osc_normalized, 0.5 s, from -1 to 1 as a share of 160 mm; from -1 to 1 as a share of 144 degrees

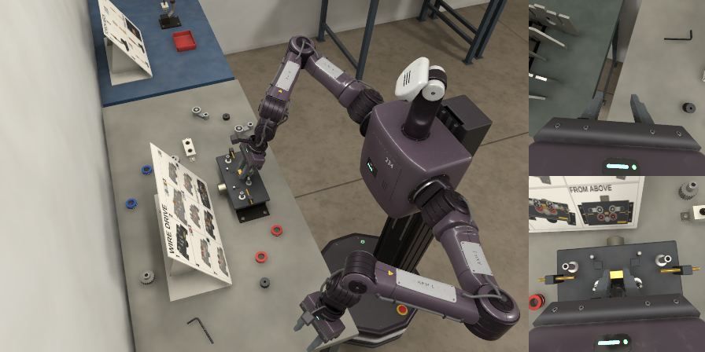R 508 -256 84, 45 0 -90, -1 -100 0, 21. L 527 357 121, 43 8 -90, 19 -98 0, 50. Base. Camera 745 665 1224, -21 -60 -77, -94 33 0

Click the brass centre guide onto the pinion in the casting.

[0.001, 0.001, 0.037, 0.000, 0.001, 0.000, 1.00, -0.002, -0.003, 0.002, 0.000, 0.000, 0.000, 0.09, 0.000, 0.000, 0.000]
